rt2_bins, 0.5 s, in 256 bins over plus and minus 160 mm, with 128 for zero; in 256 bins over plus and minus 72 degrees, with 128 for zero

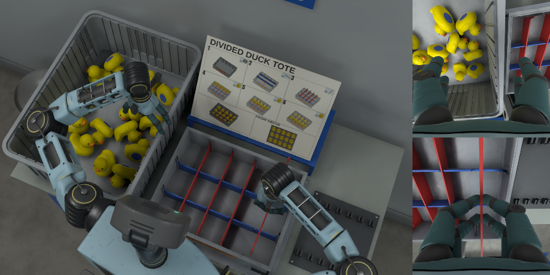R 393 -153 161, 1 -1 -100, 15 -99 1, 0, tips 18 -6 130, 19 7 131, -19 7 130, -19 -6 130. L 410 291 255, 0 0 -100, 0 -100 0, 112, tips 19 66 131, 19 -66 131, -19 -66 131, -19 66 131. Base. Camera -103 -261 1699, 34 23 -91, 53 -85 -1

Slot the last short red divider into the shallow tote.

0 126 134 125 128 128 128 255 128 128 128 128 128 128 128 128 128 128 128 128 128 128 128 128 128 128 0 128 128 128 128 128 128 128 128 128 128 128 128 128 128 128
